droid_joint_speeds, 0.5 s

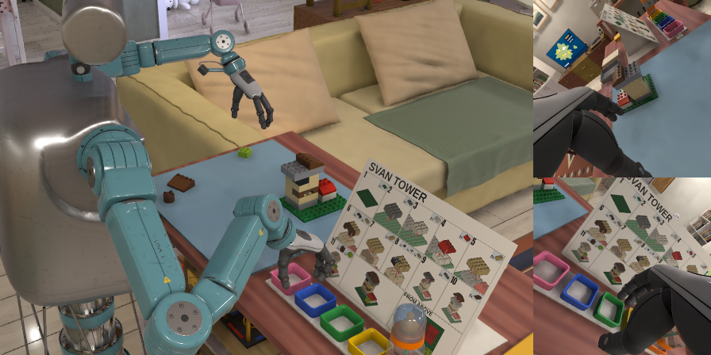R joints -2 60 -1 138 37 -78 42, 385 -321 948, 0 0 -100, 100 0 0, 57, tips 15 10 124, 21 83 125, 4 83 125. L joints 72 53 -61 68 102 -70 -54, 565 339 984, 0 0 -100, -49 87 0, 91, tips 15 6 124, 22 -100 126, 4 -100 126. Torso joints 337. Base. Camera -181 -1330 1852, 37 78 -50, 90 -43 1

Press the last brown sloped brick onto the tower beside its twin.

[0.00, 0.00, 0.00, 0.00, 0.00, 0.00, 0.00, 0.40, 0.000, 0.000, 0.000, 0.000, 0.000, 0.000, 0.000, 0.000, 0.000, -0.15, 0.17, 0.02, 0.27, 0.01, 0.11, 0.07, 0.05, 0.000, 0.000, 0.000, 0.000, 0.000, 0.000, 0.000, 0.000, 0.000, 0.000, 0.000, 0.000, 0.000]
